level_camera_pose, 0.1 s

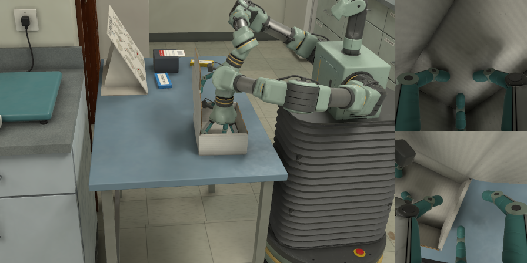R 82 777 1652, -42 91 -4, -2 3 100, 85, tips 0 -48 147, 52 22 146, -42 24 146. L 107 863 1481, -1 100 1, 25 -1 97, 48, tips 0 32 133, 27 -15 133, -28 -17 133. Base. Camera 867, 1 49 87, 100 -3 0
R520694663458591496498503600085t500500500i500500500m500500500 L527716620499600501525499597048t500500500i500500500m500500500 B500500500

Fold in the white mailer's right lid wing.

R526686670477595481524524594080i490502501 L527719620500600500525500597047t500501501i500500501m501502501
